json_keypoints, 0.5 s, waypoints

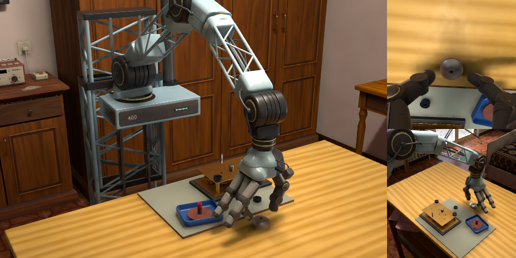R 882 34 51, 0 1 -100, 6 -100 -1, 57, tips 0 -41 176, 30 124 157, 0 39 178, -30 119 162. Camera 1799 -636 699, -83 43 -35, 46 89 -1
{"arm": {"points": [882.0, 32.6, 171.4, 879.7, 72.1, 51.6, 884.2, -5.0, 51.1], "thumb": [0.0, -41.4, 175.7], "index": [30.3, 124.3, 157.1], "middle": [0.0, 39.1, 178.2], "ring": [-30.3, 118.8, 162.1]}}

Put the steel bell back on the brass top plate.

{"arm": {"points": [882.5, 32.7, 141.6, 882.0, 72.4, 21.9, 883.1, -5.2, 21.3], "thumb": [0.0, -41.7, 175.6], "index": [30.3, 124.6, 156.8], "middle": [0.0, 39.3, 178.1], "ring": [-30.3, 124.4, 156.4]}}
